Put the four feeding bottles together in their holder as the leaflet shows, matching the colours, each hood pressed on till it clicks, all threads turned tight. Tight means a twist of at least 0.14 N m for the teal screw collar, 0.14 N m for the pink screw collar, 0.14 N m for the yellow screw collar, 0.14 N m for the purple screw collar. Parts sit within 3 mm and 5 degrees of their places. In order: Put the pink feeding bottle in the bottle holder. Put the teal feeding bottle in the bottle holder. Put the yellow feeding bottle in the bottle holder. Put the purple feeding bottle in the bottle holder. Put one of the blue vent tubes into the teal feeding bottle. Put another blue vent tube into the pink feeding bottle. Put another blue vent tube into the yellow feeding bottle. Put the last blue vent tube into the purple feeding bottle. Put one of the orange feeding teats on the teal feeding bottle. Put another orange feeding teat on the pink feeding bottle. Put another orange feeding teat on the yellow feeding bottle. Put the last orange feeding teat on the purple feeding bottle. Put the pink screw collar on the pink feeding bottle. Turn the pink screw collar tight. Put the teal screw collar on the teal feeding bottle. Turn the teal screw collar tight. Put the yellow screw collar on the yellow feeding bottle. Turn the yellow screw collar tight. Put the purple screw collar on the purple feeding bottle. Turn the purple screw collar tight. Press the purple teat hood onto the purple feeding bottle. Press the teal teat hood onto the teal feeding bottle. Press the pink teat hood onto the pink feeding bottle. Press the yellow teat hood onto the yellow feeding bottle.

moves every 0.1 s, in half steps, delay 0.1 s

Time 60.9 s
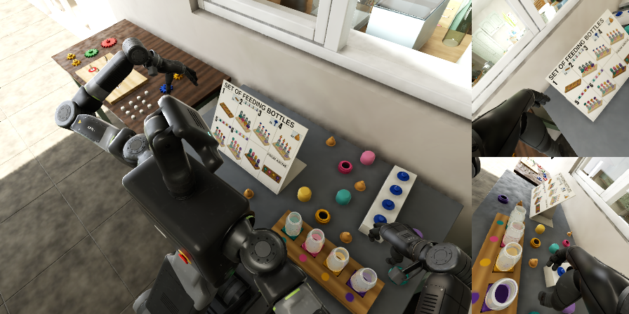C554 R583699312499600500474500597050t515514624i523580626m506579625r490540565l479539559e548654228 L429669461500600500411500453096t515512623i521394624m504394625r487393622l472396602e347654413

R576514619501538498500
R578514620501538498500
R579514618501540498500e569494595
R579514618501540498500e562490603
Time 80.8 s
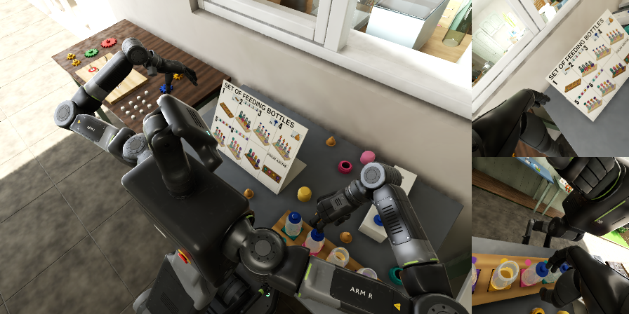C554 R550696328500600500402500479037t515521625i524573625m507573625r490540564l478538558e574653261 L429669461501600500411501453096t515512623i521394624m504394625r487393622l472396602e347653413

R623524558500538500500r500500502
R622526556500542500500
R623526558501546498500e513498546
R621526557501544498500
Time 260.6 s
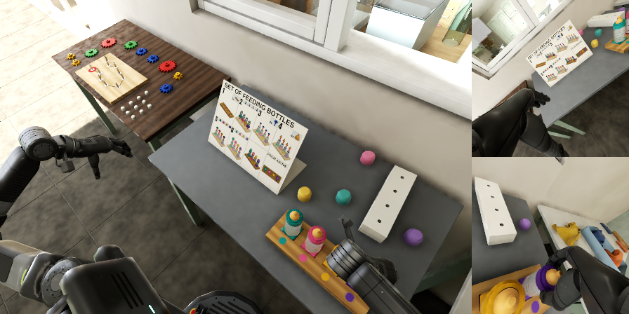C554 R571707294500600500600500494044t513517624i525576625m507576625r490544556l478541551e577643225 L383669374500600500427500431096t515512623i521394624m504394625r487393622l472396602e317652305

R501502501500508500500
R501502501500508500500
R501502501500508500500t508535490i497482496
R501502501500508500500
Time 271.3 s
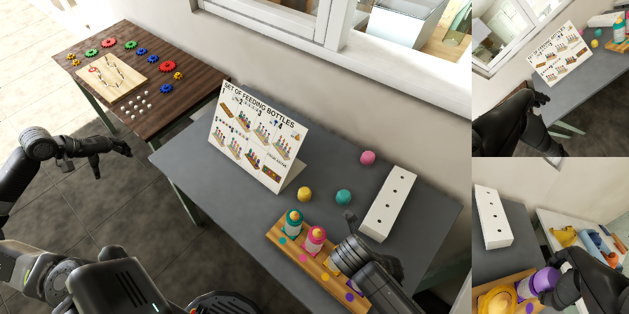C554 R572699294500600500600500496042t515515625i524572626m506572625r490543556l478541551e576644223 L383669374500600500427500431096t515512623i521394624m504394625r487393622l472396602e317654306

R500508500
Rt502529493i498485496m501487495
Rt502533492i498483496m500485495
Rt502536490i498482495m500484494
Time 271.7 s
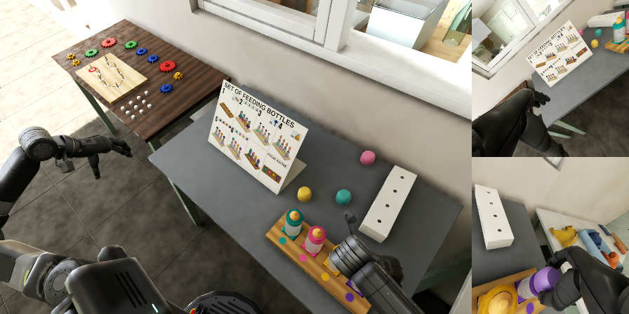C554 R571699294500600500600500496042t515515624i524572626m506572625r490543556l478541551e576644223 L383669373500600500427501431096t515512623i521394624m504394625r487393622l472396602e317654306

hold
R501510501t503536490
R501516501
R501520501
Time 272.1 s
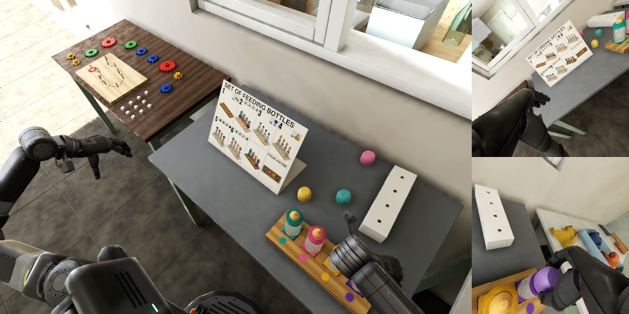C554 R571700294500600500600500496042t514515624i524572626m506572625r490543556l478541551e576644223 L383669373500600500427501431096t515512623i521394624m504394625r487393622l472396602e317654306

R501526499
R501530499
R501534499
hold
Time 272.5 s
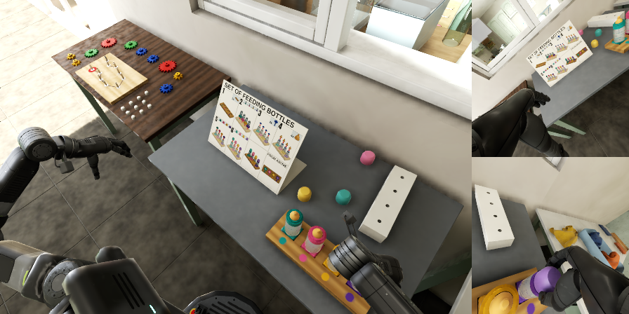C554 R571700294501600501600499496042t514515624i524571625m506572624r490543556l478541551e576644223 L383669373501600500427501431096t515512623i521394624m504394625r487393622l472396602e317654306

R501532499
hold
R501532499
hold
R501528499t503524495i499489497m499489497
R501516499t501506500i500497500m500497500
R501506499t500499500i500501500m500501500
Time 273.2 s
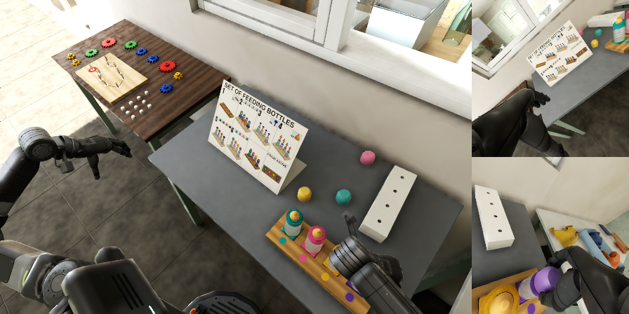C554 R572700294501600501600499495042t513514624i524571625m506571624r490543556l478541551e576644223 L383669373501600500427501431096t515512623i521394624m504394625r487393622l472396602e317654306

R501506499t500499500i500502500m501501500
Rt500499500i500502500m500502500
R499504499t500499500i500502500m500502500
Rt501495500i500508500m500507500r500499502l500499501
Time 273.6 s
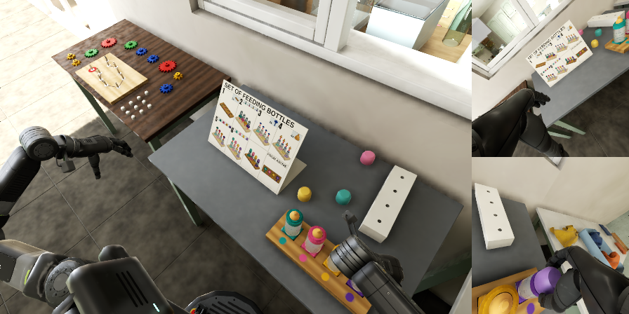C554 R572701294500600500600500496047t513512624i524573625m506573624r490543556l478541551e576645223 L383669374500600500427500431096t515512623i521394624m504394625r487393622l472396602e317654306

Rt501495500i500510500m500510501r500498505l501497503
Rt501498500r500499504l501498505
R501500501i500504500r500498506
R501484501t501502500r500499505l500500502
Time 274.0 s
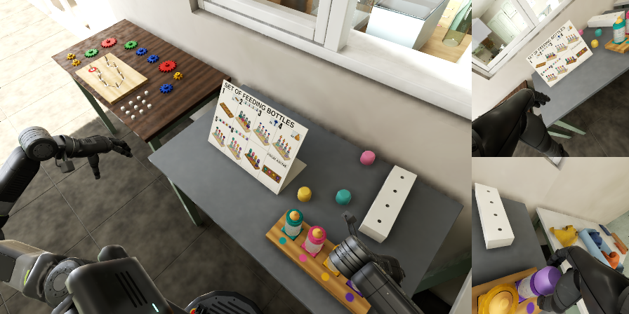C554 R571700294500600500600500496060t514507624i524583625m506583625r490542560l479539554e576644223 L383669373500600500427501431096t515512623i521394624m504394625r487393622l472396602e317654306

R501460504r500499504l500501503
R496434518e496464516
R486422540r500500502l500500503
R473442574
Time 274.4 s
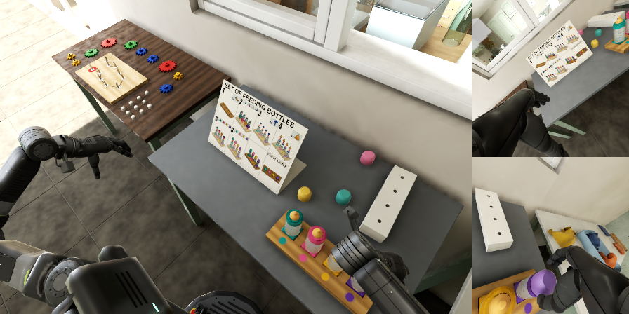C554 R571693295500600500600500496060t515509624i524584625m506584625r490540565l478540558e576642224 L383668373500600500427500431096t515512623i521394624m504394625r487393622l472396602e317654306

R464476597
R467504591
R478512565
R489512531
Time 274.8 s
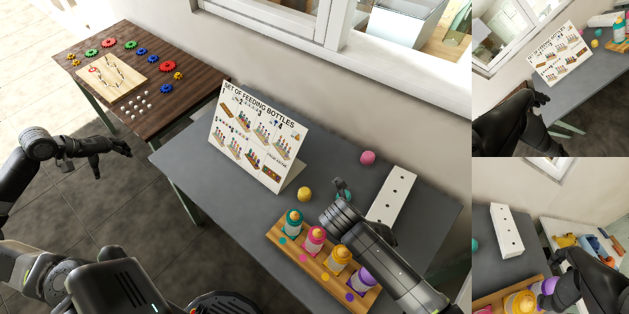C554 R565685311500600499600500496060t515509624i524584625m506584625r490540566l478539559e575634242 L383669374500600500427500431096t515512623i521394624m504394625r487393622l472396602e317654306

hold
hold
R501502499
hold
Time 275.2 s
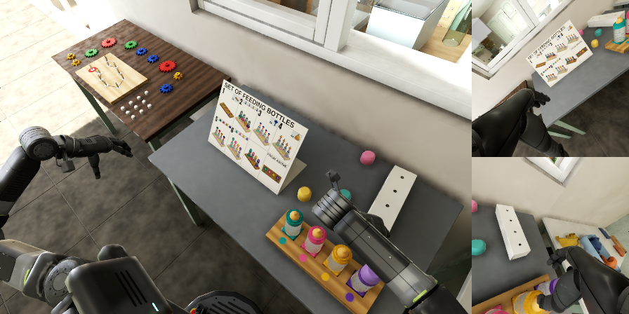C554 R564686315500600500600500496060t515509624i524584625m506584625r490540566l478539559e574634246 L383669374500600500427500431096t515512623i521394624m504394625r487393622l472396602e317654306

B503501500
B512503500
B525506500
B538509499
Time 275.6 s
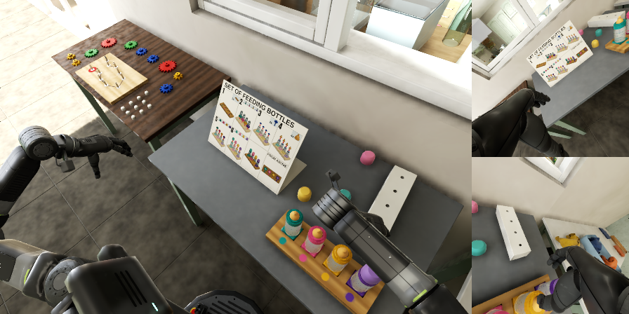C554 R564686316500600500600500496060t515509624i524584625m506584625r490540566l478539559e574634248 L383668374501600501427501431096t515512623i521394624m504394625r487393622l472396602e318654308

B549512499
R503506508 B556514499
B560515500
B560515499
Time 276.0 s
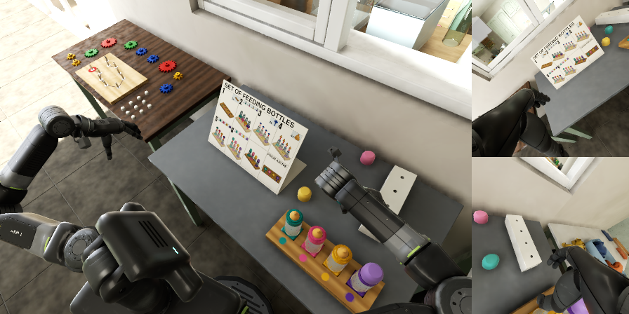C554 R569687336500600500600500496060t515509624i524584625m506584625r490540566l478539559e579634268 L389669395500600500427500432096t515512623i521394624m504394625r487393622l472396602e323654328

B559514499
B553513499
B544511500
B533508500
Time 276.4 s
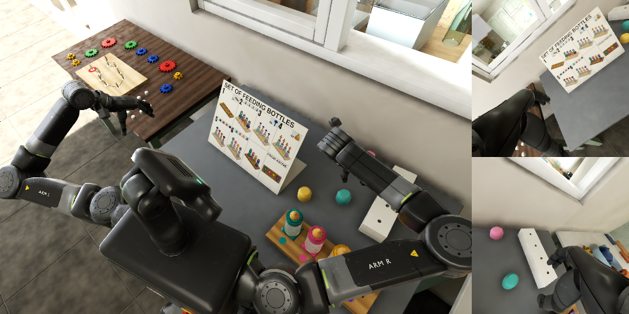C554 R575687361500600499600500495060t515509624i524584625m506584625r490540566l478539559e584634292 L394669421500600500427500432096t515512623i521394624m504394625r487393622l472396602e328654352

B520505500
hold
hold
hold
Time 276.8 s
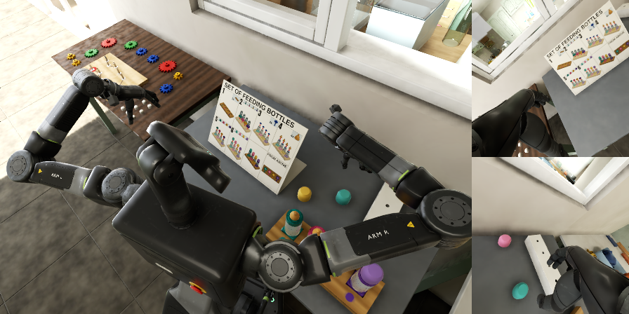C554 R577687371500600499600500495060t515509624i524584625m506584625r490540566l478539559e587634301 L397669431500600500427500432096t515512623i521394624m504394625r487393622l472396602e330654362

hold
hold
hold
hold
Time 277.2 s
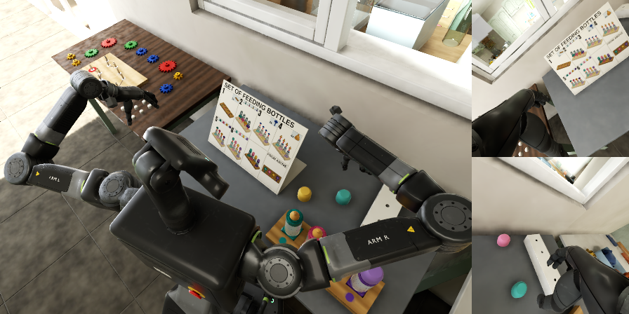C554 R577686370500600500600500495060t515509624i524584625m506584625r490540566l478539559e587634301 L396669429500600500427501432096t515512623i521394624m504394625r487393622l472396602e330654362

hold
R500516497500504500500i500501500m500501500
R501538499500508500500t500496500i500505500m500504500
R501582499500522500500m500504500
